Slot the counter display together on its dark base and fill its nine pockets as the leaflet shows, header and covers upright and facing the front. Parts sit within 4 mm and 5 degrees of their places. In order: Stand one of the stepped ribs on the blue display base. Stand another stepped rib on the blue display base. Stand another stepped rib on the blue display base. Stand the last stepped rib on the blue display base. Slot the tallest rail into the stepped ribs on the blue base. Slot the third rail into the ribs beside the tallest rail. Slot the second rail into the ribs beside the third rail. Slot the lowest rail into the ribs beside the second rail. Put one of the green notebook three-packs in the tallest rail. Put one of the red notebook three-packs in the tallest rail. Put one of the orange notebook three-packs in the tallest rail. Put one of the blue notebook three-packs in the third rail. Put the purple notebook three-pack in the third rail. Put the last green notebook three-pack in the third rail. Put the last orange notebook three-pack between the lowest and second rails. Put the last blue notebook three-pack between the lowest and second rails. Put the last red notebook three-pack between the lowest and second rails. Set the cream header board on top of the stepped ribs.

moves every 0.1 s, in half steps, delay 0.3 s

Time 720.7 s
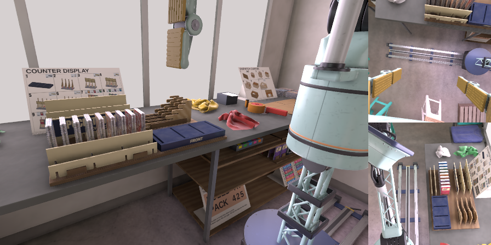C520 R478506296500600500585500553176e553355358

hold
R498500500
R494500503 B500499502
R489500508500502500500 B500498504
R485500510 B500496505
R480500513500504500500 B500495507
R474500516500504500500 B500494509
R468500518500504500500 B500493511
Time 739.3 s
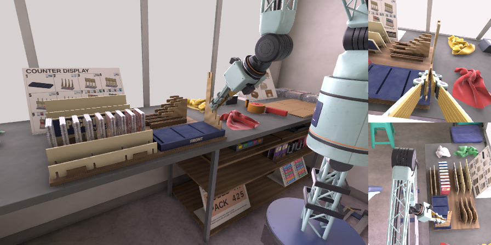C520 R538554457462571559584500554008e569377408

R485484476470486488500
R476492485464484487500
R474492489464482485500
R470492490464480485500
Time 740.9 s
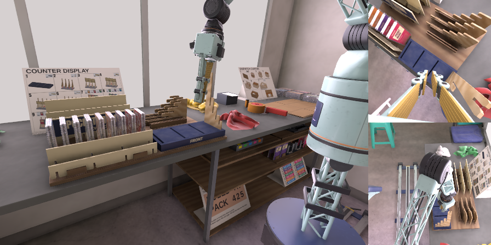C520 R517545450488598485547519586015e579354461

R457512526494466487500
R457514526496466486500
R457516528500464486500
R459516528502464486500
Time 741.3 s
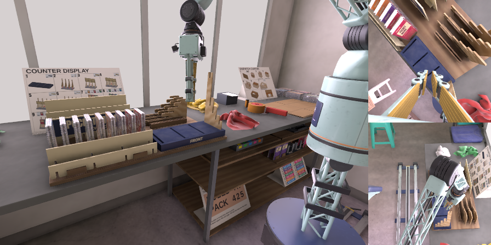C520 R508546455504597477525522594015e570364469

R459516528504466485500
R461518527508466485500
R461520527510466485500
R461522525512466484500
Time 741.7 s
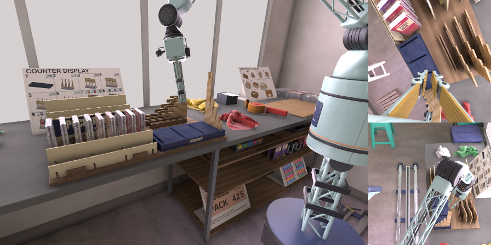C520 R499548461521596479503521598015e560376471

R461522527514468482500
R463522527516468482500
R465524527518468481500
R465526527519470479500
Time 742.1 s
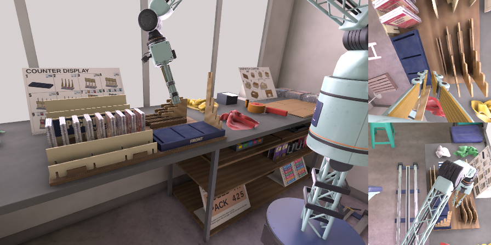C520 R491552467536593491481516597015e549391469

R465528525521472479500
R466530529523474479500
R469530526525474478500
R471528524526478480500
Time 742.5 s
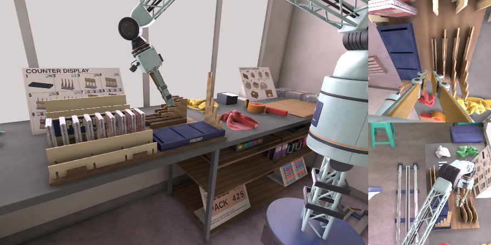C520 R483556472549587509463511592015e539410463

R474526520524482483500
R483520512518486487500
R491516507513490492500
R497508504
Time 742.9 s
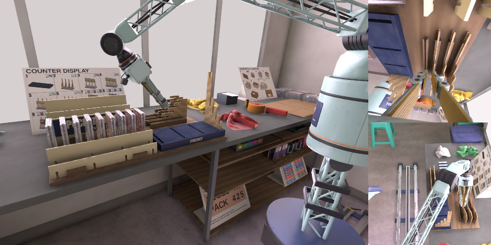C520 R477561478558576529450504587015e531434456

hold
hold
hold
R504506503
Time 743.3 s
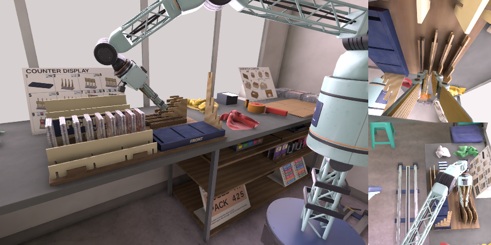C520 R475563479560571537446501584015e528446452

R513516508
R522526513502500500500
R526534517
R529536518
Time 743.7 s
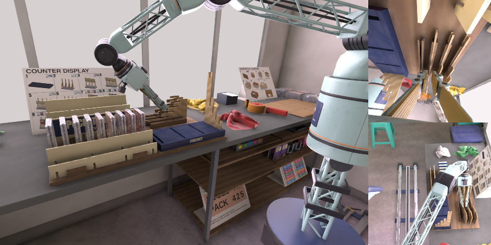C520 R476564480559571538446500584015e528446452

R529532518
R522524513
R513516508
hold
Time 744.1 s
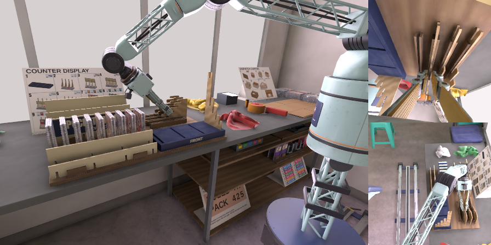C520 R481571483560570539446500584015e528445454

hold
hold
R500500500500500500485
hold
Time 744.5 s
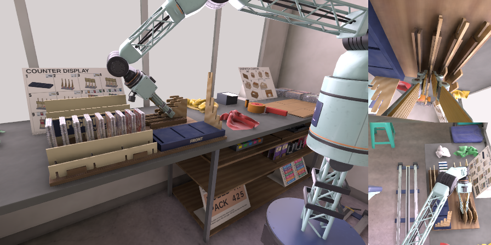C520 R484574485559570539446500584015e528444455

hold
hold
hold
hold
R500486500
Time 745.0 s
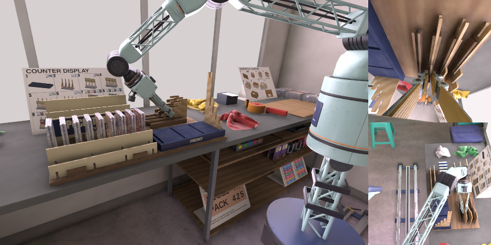C520 R484574485559570539446500584005e528444455

R500460500
R501440496495504505500
R503438490487508512500
R506448483480516519500
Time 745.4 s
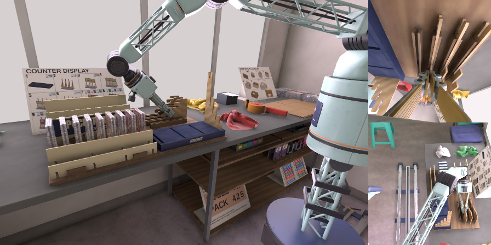C520 R484573485560570539446500584004e529443455

R507460479477520523500
R507470477475524526500
R509472475473526526500
R511474474475528526500
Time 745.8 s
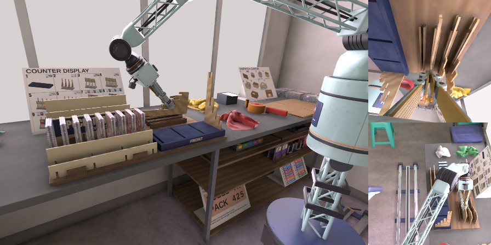C520 R484562483555577532449501586004e533427458

R513474474477528525500
R513476476479530525500
R515478476479532525500
R517480476481532523500
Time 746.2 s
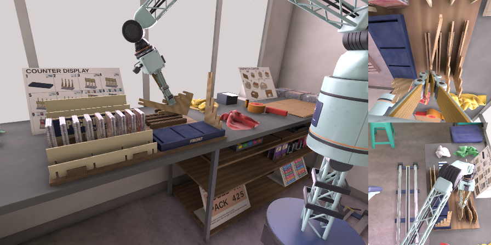C520 R487556478544589511464507593004e541406465

R519480473483534522500
R519482473487534522500
R521484473489534520500
R521486473490536519500
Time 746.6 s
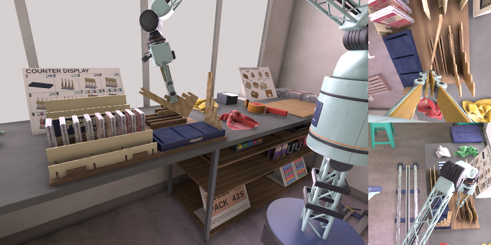C520 R490552473528596491482514597004e551389472

R523488473492536519500
R523488473494536519500
R525490473498536516500
R527492472502536516500
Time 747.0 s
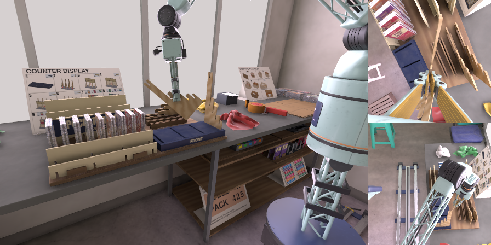C520 R494549467510597480504520598004e560376475

R527492472504536516500
R529494472508536515500
R529494474512536515500
R527496474516532512500
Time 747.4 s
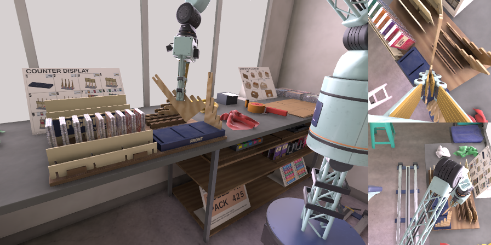C520 R499547461491597478526523594004e569365473

R525498478515526510500
R522502481515522510500
R524504481518524512500
R528506480522526513500
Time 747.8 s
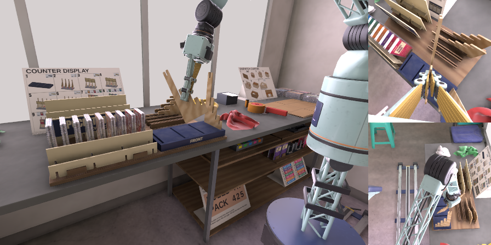C520 R504545456476596490547521586004e576357463

R530506482528526512500
R528506484532526512500
R524504485532526512500
R518504487534526512500
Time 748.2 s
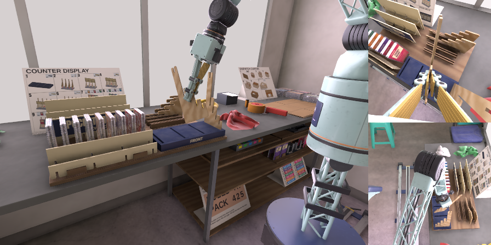C520 R508545452467594506560517578004e579355451

R515502490534526512500
R513500490534524514500
R509502493534522514500
R505506495532522512500
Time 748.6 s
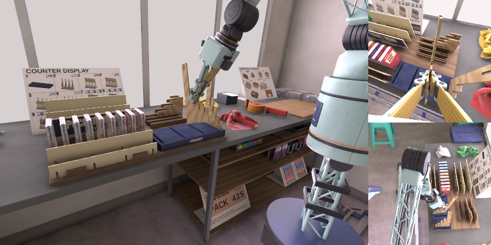C520 R513545450461587531572508569004e578358432

R501520496523516509500
R499534496
R498532498
hold
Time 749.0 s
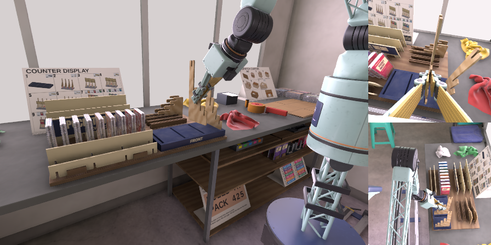C520 R516545449461574554582501557004e575368414

hold
hold
R500506500498502498500
R500512500
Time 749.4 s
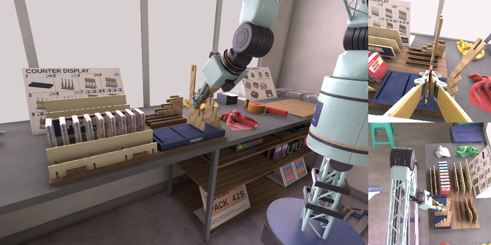C520 R516550448461570560584500554004e571376407

R498518500500502498500
R500520500
R500524500
R500524500
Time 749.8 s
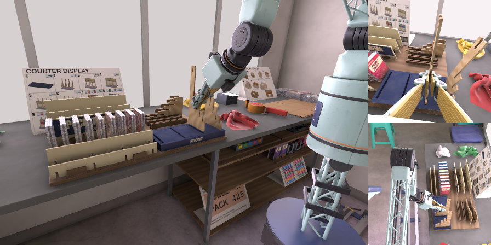C520 R516551448462571559584500554004e570376408

R500522500
R500516500
hold
hold
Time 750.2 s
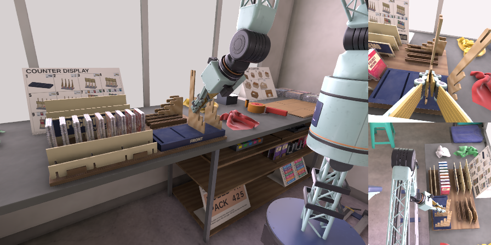C520 R516556448463571560585499553004e567380407

hold
R500502500500500498510
R500502500500500500503
R504498497
R507488491
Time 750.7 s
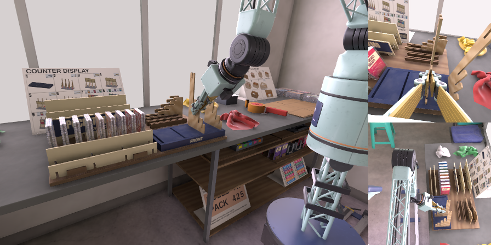C520 R516558448463571560584499554004e566382406

R515474478
R522460465
R520450457496498499507
R512450454492494497500
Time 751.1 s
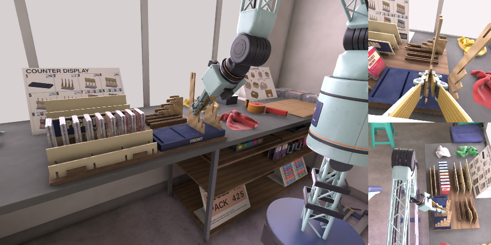C520 R516557448463571560584499554008e567381405

R494458458483488494500
R477472463477482493500
R464480473471478492500
R461484477467474492500
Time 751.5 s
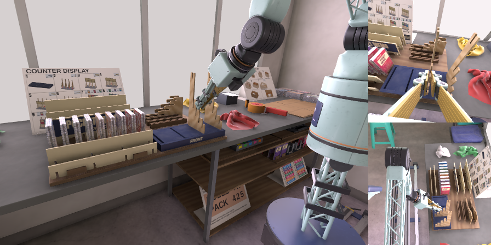C520 R520548439461573557583501556009e576372403

R459484483466472490500
R458486489466472490500
R455490494468470488500
R454492500468470488500
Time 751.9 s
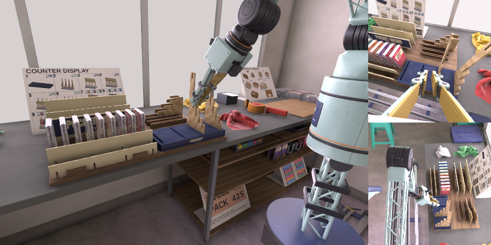C520 R514543432458583538574507566015e582361415

R454494506470470488500
R453496512472468488500
R452496519474466487500
R451498525476466485500
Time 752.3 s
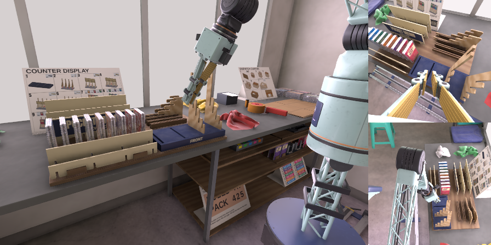C520 R506541431461591512561516577015e582355432

R449498529480464485500
R454504534484464484500
R457508538486464486500
R461514542488464485500
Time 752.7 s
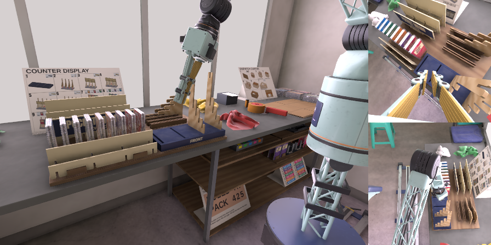C520 R497542434469595489545524586015e577357448

R464516545492464485500
R466518547494464485500
R470520548498464484500
R472522550502464486500
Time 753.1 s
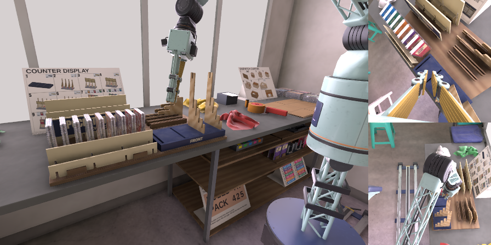C520 R489543441486596475524528593015e568365461

R472522548504466485500
R474522548508466483500
R476524550512466482500
R478524549514468482500
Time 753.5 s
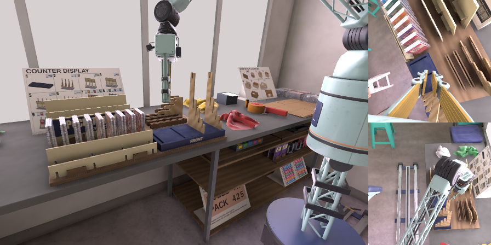C520 R482547451505596472502528596015e558378469

R478524549516468482500
R480524549517470480500
R482526547519470479500
R484524549523472479500
